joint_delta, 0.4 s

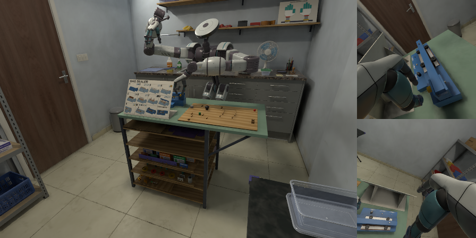R joints 128 48 -52 109 -102 112 -127, 650 -221 1369, -1 0 -100, 100 0 -1, 119, tips 21 -14 152, 30 130 154, 6 130 155. L joints 113 50 -89 115 84 -50 1, 663 48 959, 3 -2 -100, -42 91 -3, 17, tips 21 -32 153, 23 -84 155, 9 -55 93. Torso joints 421. Base. Camera 1874 995 1395, -71 -57 -41, -61 79 -4

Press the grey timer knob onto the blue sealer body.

R499500499500499500500500t500500500 L525581521519585473420499t500500500i500500500m500500500 B500500500
